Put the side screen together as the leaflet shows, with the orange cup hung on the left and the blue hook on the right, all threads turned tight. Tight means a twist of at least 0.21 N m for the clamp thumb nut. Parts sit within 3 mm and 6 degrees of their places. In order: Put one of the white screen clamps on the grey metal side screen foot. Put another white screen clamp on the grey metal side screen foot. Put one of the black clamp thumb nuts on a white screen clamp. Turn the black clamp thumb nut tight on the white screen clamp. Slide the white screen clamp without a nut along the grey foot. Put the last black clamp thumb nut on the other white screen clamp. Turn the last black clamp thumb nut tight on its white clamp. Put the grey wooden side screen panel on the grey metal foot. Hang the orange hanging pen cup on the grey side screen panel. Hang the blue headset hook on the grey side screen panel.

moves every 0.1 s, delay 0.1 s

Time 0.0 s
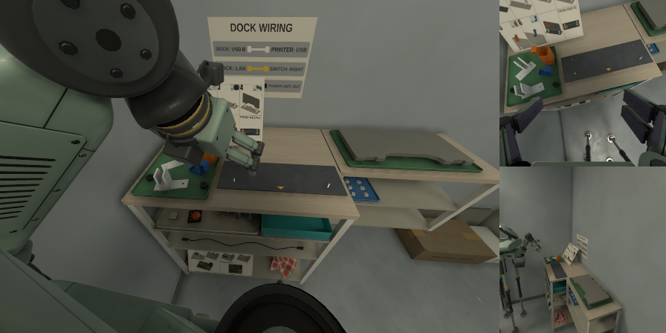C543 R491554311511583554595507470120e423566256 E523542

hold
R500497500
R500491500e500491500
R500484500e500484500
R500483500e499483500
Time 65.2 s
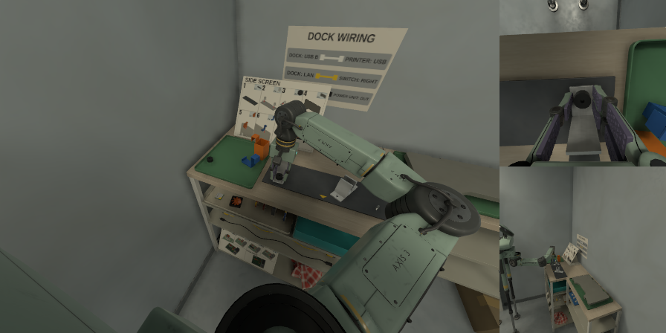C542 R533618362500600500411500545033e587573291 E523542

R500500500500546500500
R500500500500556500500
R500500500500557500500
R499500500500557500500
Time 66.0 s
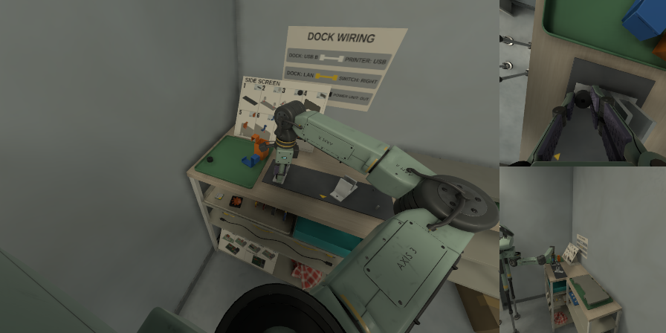C542 R533619362500600500534500594026e587565290 E523542

R499499501501558500500
R500499501501557500500
R500499501500556500504
R500499501500557500500
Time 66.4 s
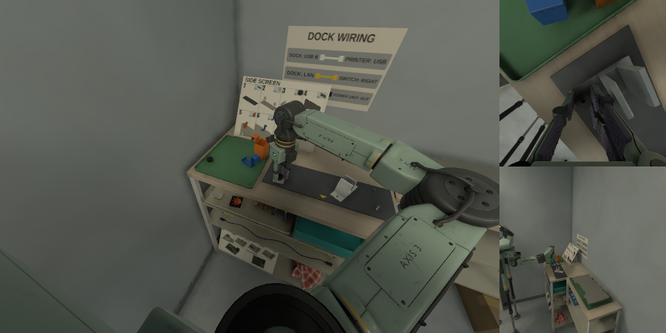C542 R533619362500600500593500538025e586560289 E523542

R500499501500557500500
R500499500500557500500
R500499500500557499500
R500499500500557499500e499497500
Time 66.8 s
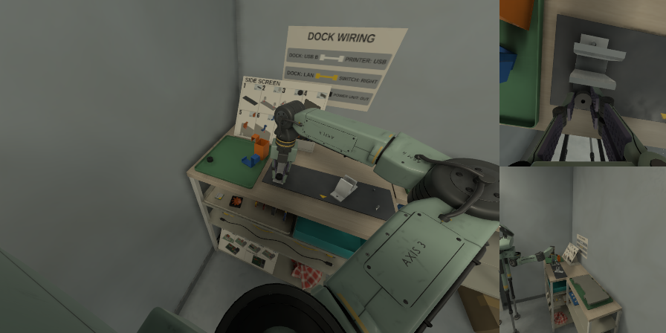C543 R533619362500600500590500456025e584554288 E523542

R500499500500557499500
R500499500500557500500e499498500
R500499500500557500500e501504501
R500499500500557500500
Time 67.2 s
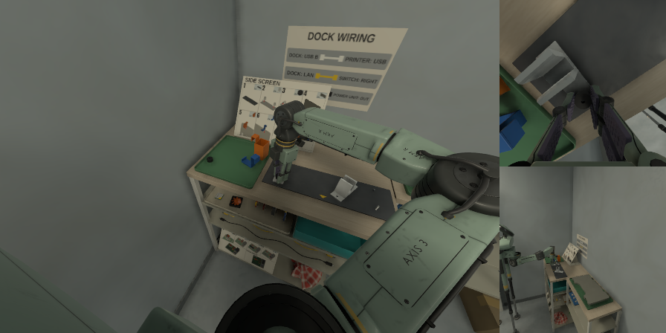C543 R533619362500600500528500404025e585554288 E523542

R499499500500549500500
R499499500500512500500
R499499500500470500510e503511502
R499499500500447500507
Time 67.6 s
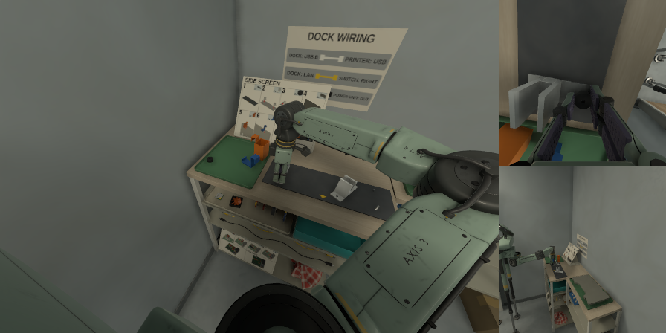C543 R533619362500600500489500401025e584554288 E523542

R500499500500442500500
R500500500500443500500
R500501500500443500500
R500501500500444500500
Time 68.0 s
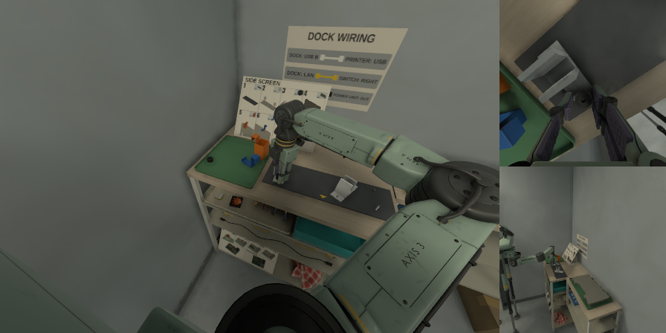C542 R533618362500600500565500424032e586560289 E523542

R500500500500442500500
R500500500500443500500
R500500500500443500500e502513502
R500500500500443500500
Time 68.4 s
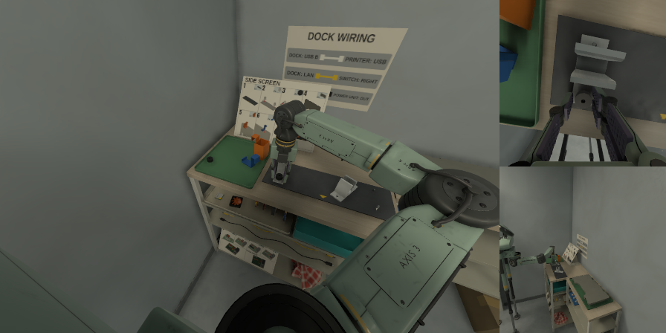C542 R533618362500600500600500508032e587565290 E523542

R500500500500444500500
R500500500500443500500
R501500500500443500500
R500501500500443500500
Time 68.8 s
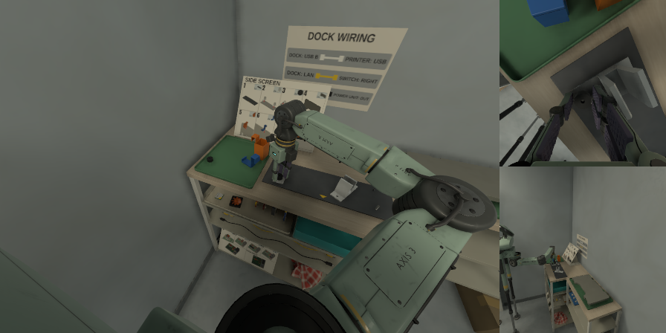C542 R533618362500600500569500572032e587569291 E523542

R500500500501443500500
R500500500501442500500e501511501
R500500500500444500500e500500500
R500500500500443500500e499494500
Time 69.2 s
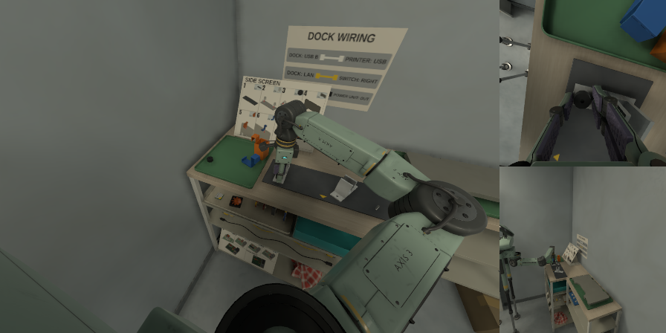C542 R533618362499600501493499600032e587572291 E523542

R500500500500443500500
R500500500500443500500
R500500500500443500500
R500500500500443500500e501502499
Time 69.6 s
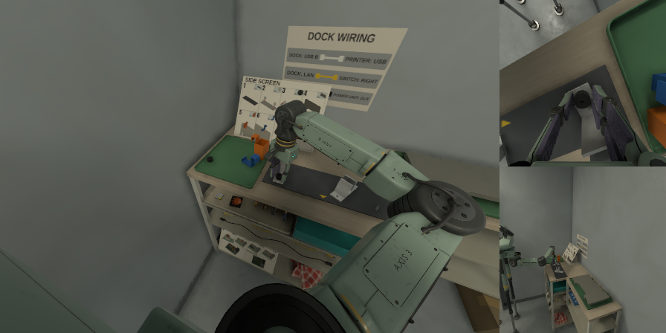C543 R533618362499600500417500555032e587573291 E523542

R500500499501449500488e500489497
R500500500500489500500
R500500500500531500500
R500500500500553500500
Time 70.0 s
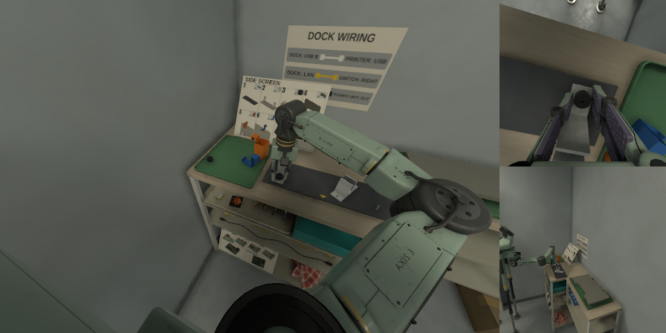C542 R533618362500600500404500529026e587569290 E523542

R499500500500557500500
R499500500500557500500
R499500500500554500493
R499500500500542500504
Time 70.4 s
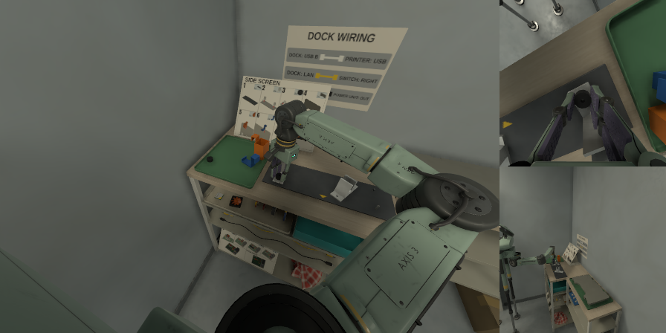C542 R533618362500600500455500589025e587564289 E523542

R499500500500528500500
R499500500500520500500
R499500500500519500500
R499500501500519500500
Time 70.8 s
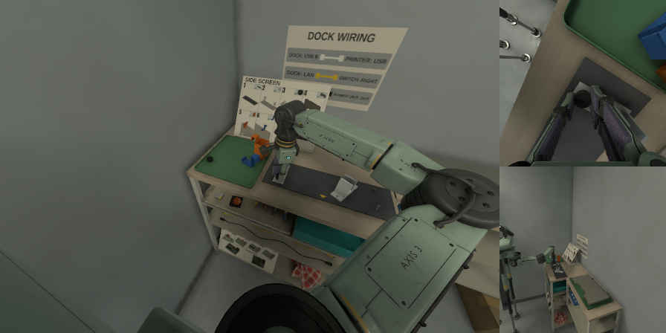C542 R533618362500600501495499600025e586562289 E523542

R499500501500521500500
R499500501500534500500
R499500501500548500500
R499500501500556500500
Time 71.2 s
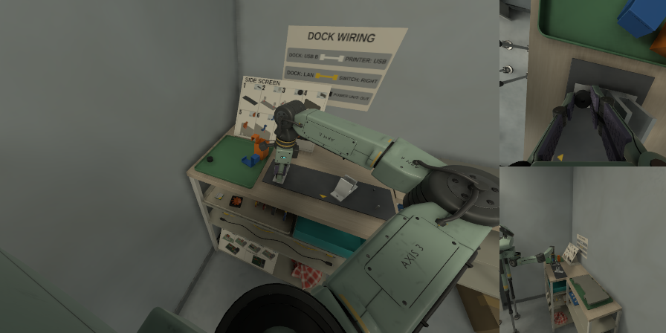C542 R533618362500600500537500593025e586558288 E523542

R499500501500557500500
R499500501500556500500
R499500501500557500500e500499500
R499500501500558500500
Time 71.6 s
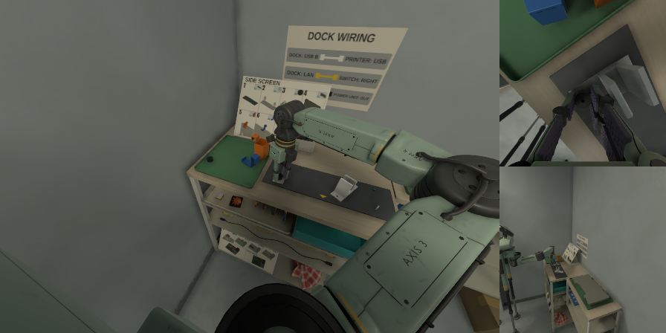C542 R533618362501600500593500537025e584554288 E523542

R499500501500556500500
R500500501501541500500e498494499
R500500501501528500500e502505500
R500499501500521500500e503511502
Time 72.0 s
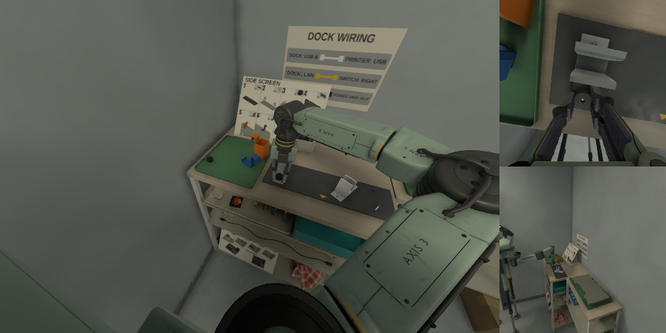C542 R533618362500600500595499469025e584553288 E523542

R500499501500519500500
R500499501500518500500
R500499501500521500500
R500499501500534500500e499496500
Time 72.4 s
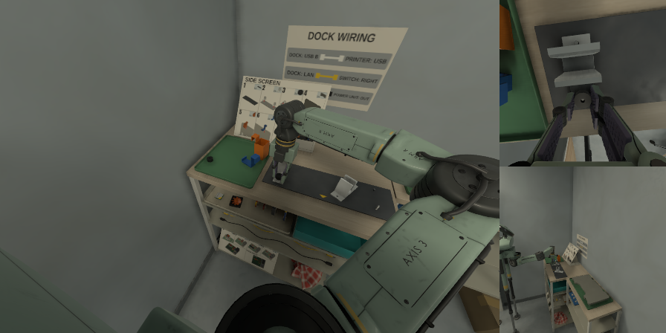C542 R533618362500600499582500443025e584554288 E523542

R500499501500548500500e501504501
R500499501500556500500
R500499501500554500500e499499500
R500499501500534499500
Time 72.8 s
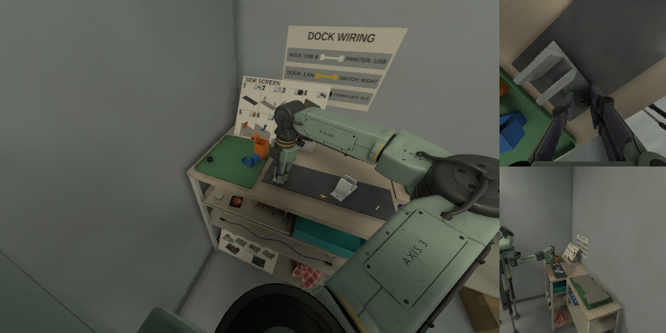C543 R533618362500600499527500404025e584553288 E523542

R500499500500512499500
R500499500500502500500
hold
R500499500500496500510
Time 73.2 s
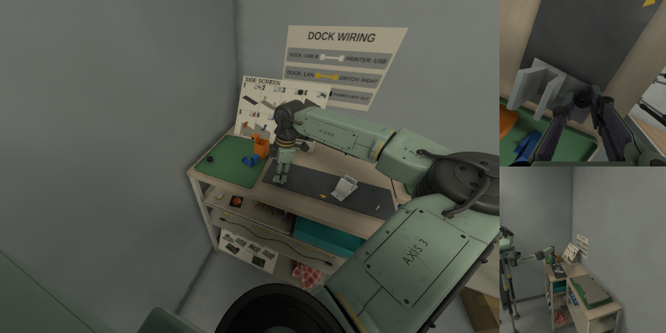C543 R533618362500600499507499400025e584553288 E523542

R500499500500478500507e503509502
R500499500500458500500
R500501500500447500500
R500501500500445500500
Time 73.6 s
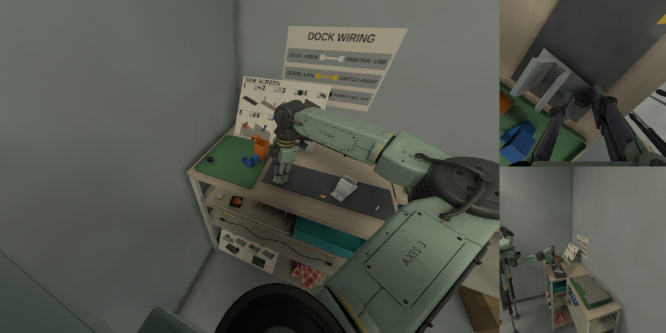C543 R533618362500600500554499416032e585558289 E523542

R500500500500445500500
R500500500500445500500
R500500500500445500500
R500500500500452500488
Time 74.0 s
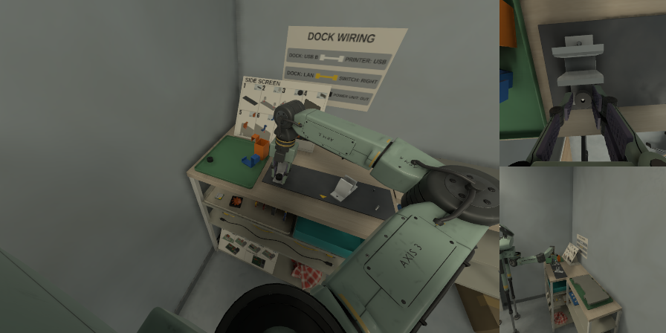C542 R533618362500600500596499471032e586563289 E523542

R500500500500489500500
R500500500500530500500e500496498
R500500500500551500500
R500500501500556500500
